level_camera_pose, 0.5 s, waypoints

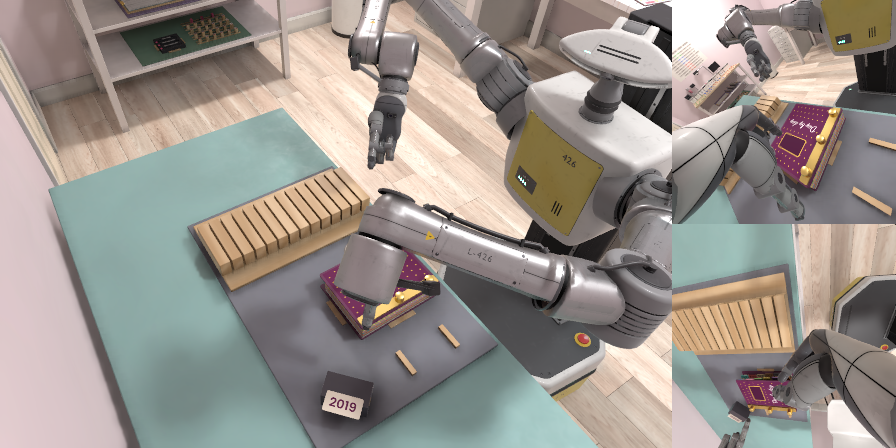R 79 696 801, -22 18 -96, 4 98 17, 0, tips 17 39 134, 17 63 135, 7 47 80, -11 43 71. L 62 724 492, 0 100 0, 0 0 -100, 72, tips 9 8 134, 18 -112 135, 6 -47 85, -11 -44 71. Base. Camera 853, 0 75 67, 100 -1 0
R520674450478518404504598517000t500500500i500500500m500500500r500500500 L516681373500600500500500400072t500500500i500500500m500500500r500500500 B500500500

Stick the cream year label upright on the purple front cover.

L516681372503600500506500400060t501493501i498508501m500500495
